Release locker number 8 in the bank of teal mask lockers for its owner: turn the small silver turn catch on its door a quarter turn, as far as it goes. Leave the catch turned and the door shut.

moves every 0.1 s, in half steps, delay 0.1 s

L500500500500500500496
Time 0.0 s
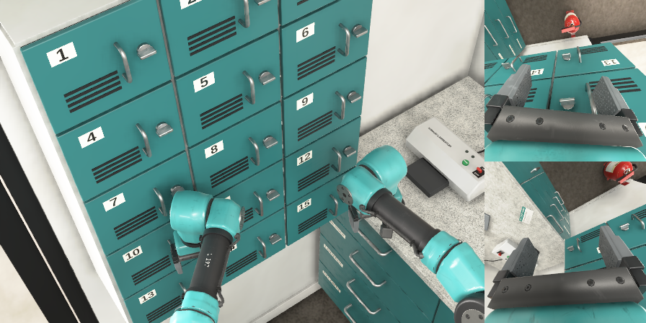C551 R553842480500600501402500478094 L451842456501600500403500478094

L506496504502502504500
R504500500 L514488507504506509493
R510500502 L525480513507510517500
R514500503 L535472516509514522493
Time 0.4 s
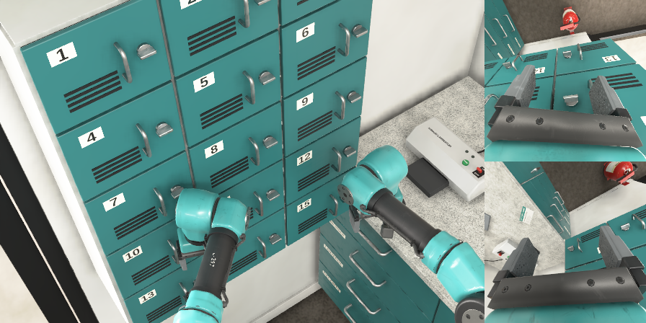C551 R553842480500600501402500478094 L453840457496600502402496481083

R519500503 L541468520511516528500
R521500504 L541466522511518528492
R525500507 L544464523511518528500
R526500506 L544462523514518529492
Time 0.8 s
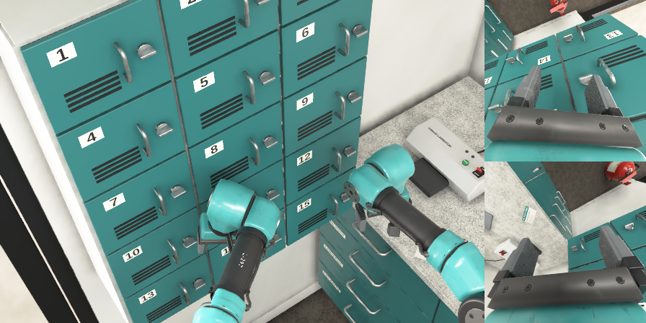C551 R558843481500600501402500478094 L462833462476596512403477492068

R528500506 L544464523514518529500
R528500506 L545464525512518530492
R528500506 L543464526511518528500
R528500506 L542464524511518528493
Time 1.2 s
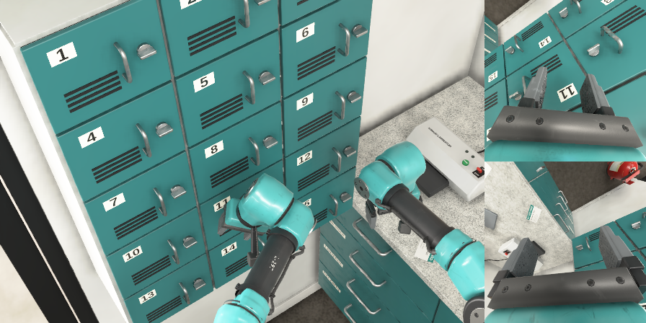C551 R564842483500600501402500478094 L472825468458587525410456502052

R526500506 L542464524512518530500
R524500505 L540464524512518530492
R521500504 L539466525513518527500
R519500503 L539464525514518529493
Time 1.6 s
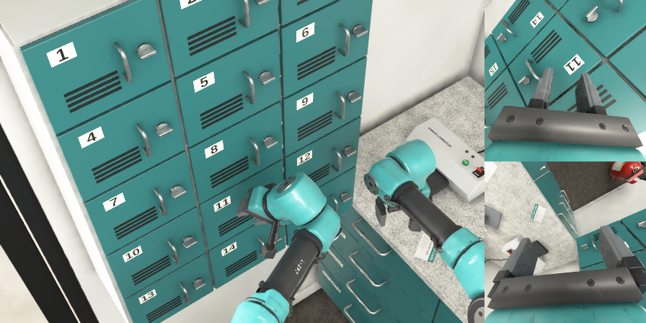C551 R569842484500600501402500478094 L481817473445574539423437509037

R514500503 L537466526512518530500
R510500502 L535468527512518530500
L530470526511518528500
R502500499 L530468526511518528500
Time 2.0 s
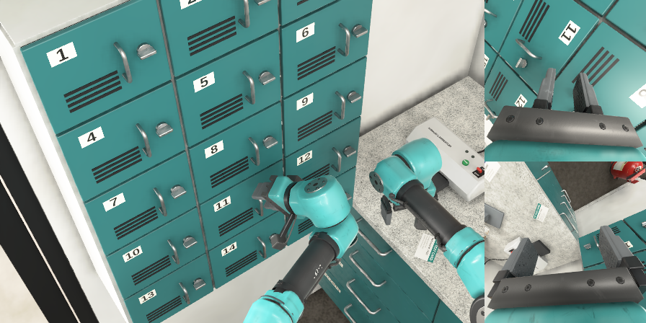C551 R572842485500600501402500478094 L489809479436556553440421512030

L528470525514518529500
R500500500 L526474526514518529500
L522474528512518530500
L520474528512518530500
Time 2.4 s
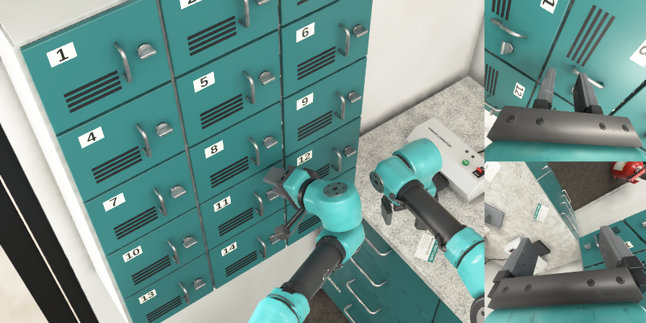C551 R572842485500600501402500478094 L495803485435536566461409511030

L515476526514518529500
L513480527514518529500
L511482528511518528500
L506484526511518526500
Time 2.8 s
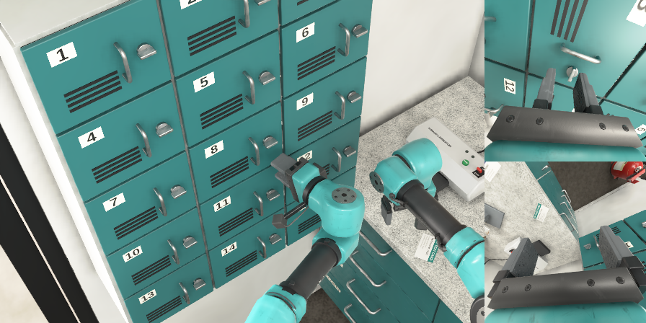C551 R572842485500600501402500478094 L498798491438515577483402506030

L503486523510514524500
L501490517508512518500
L502496510505508511500
L499498503
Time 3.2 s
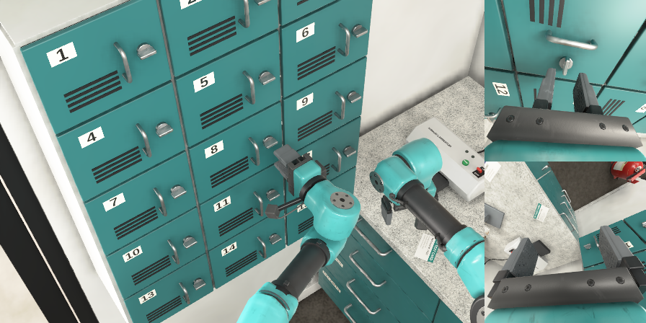C551 R572842485500600501402500478094 L499795495446501584499400501030

hold
hold
L499500503
L491500515
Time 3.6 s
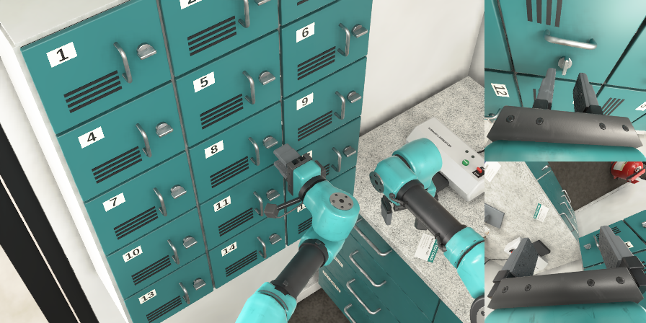C551 R572842485500600501402500478094 L499795496446500584500400500030

L484500528501500497500
L478500535
L480500534
L482500529
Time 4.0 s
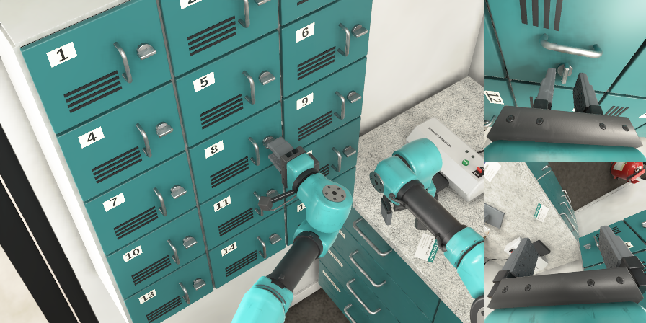C551 R572842485500600501402500478094 L495795502446500584499400500030

L488500518
L493500509
hold
hold
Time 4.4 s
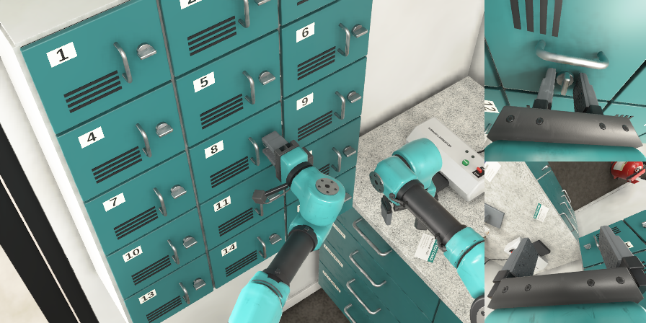C551 R572842485500600501402500478094 L493795505446500584499400500030

L500500500500500500470
hold
hold
hold
hold
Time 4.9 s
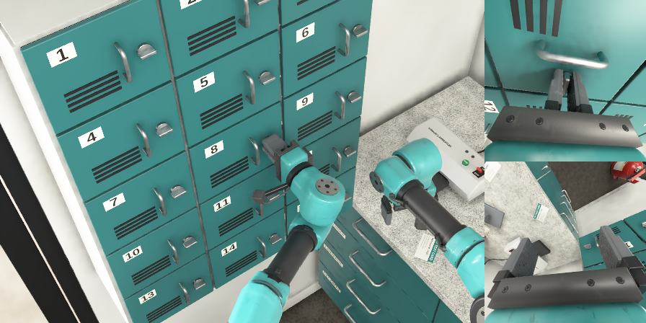C551 R572842485500600501402500478094 L493795505446500584499400500008

hold
L500500500492500512500
L500500500478500535500
L500500500464500558500
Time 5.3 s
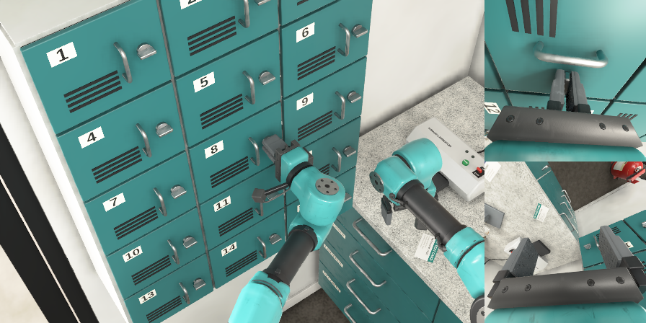C551 R572842485500600501402500478094 L493795505446500584507400505008

L500500500452500578500
L500500500446500589500
L500500500442500591500
L500500500445500588500
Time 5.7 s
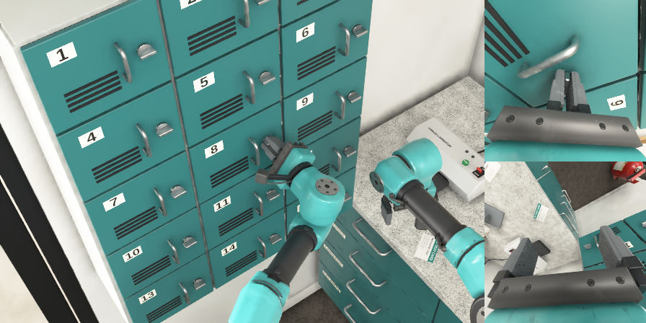C551 R572842485500600501402500478094 L493795505446500584559429538008

L500500500451500581500
L500500500457500570500
L500500500468500552500
L500500500480500534500
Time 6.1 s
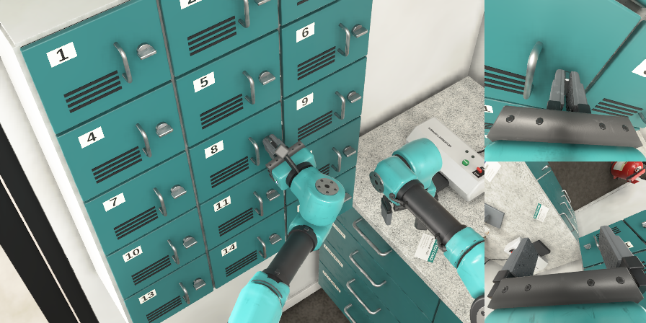C551 R572842485500600501402500478094 L493795505446500584583486553008

L500500500489500520500
L500500500494500511500
hold
hold
L500500500498500505516
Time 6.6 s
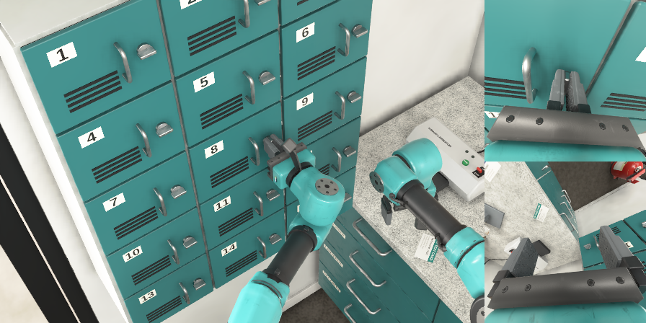C551 R572842485500600501402500478094 L493795505446500584584500554008

hold
hold
hold
L503500497
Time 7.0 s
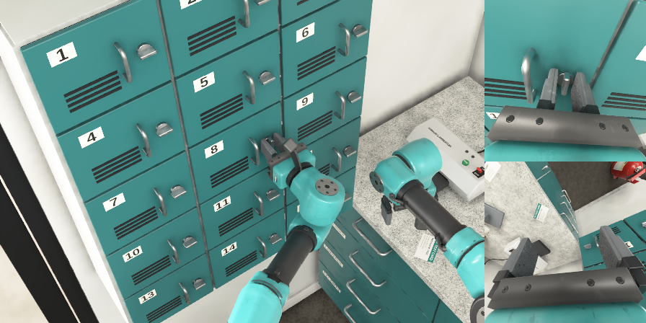C551 R572842485500600501402500478094 L493795505446500584584502554024

L511500485
L521498467
L534498445
L545498430499500498526
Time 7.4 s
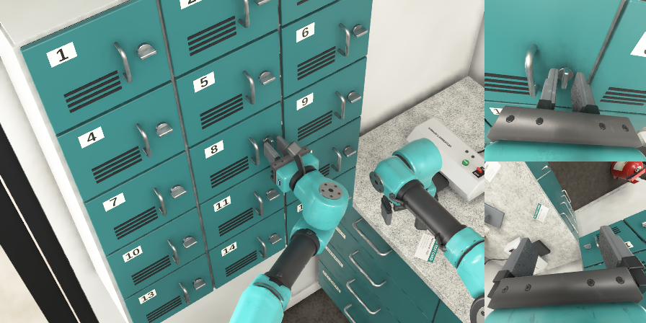C551 R572842485500600501402500478094 L495795502446500584584503554024

L548498422
L546500427500500500540
L538500439500500500540
L526500459500500500540
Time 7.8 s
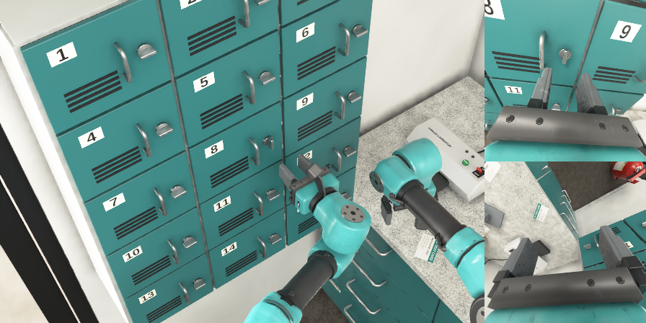C551 R572842485500600501402500478094 L505795486446500584584503554043

L513500479500500500540
L504500494500500500533
hold
hold
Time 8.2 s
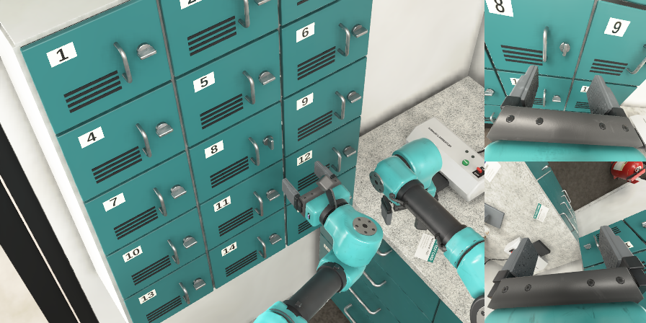C551 R572842485500600501402500478094 L509795480447500584584503553079

hold
hold
hold
hold
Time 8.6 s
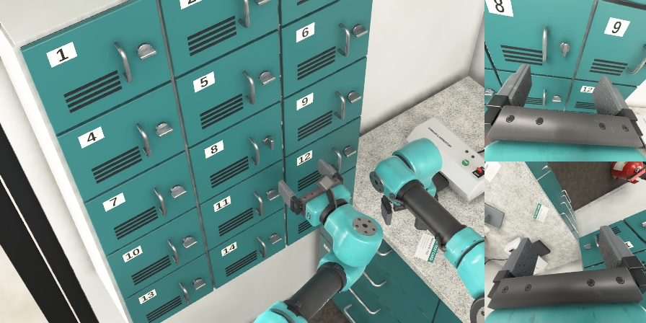C551 R572842485500600501402500478094 L509795480446500584584503553094

hold
hold
hold
hold
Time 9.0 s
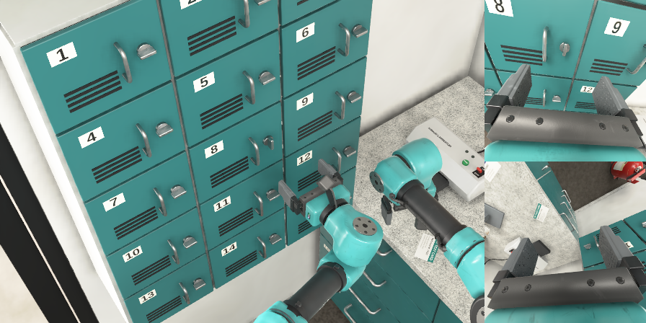C551 R572842485500600501402500478094 L509795480446500584584503553094

hold
hold
hold
hold
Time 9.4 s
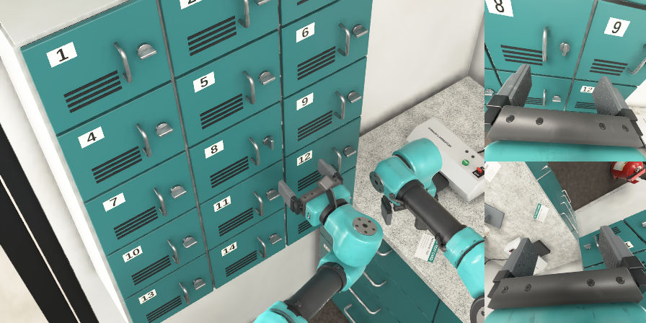C551 R572842485500600501402500478094 L509795480446500584584503553094

done
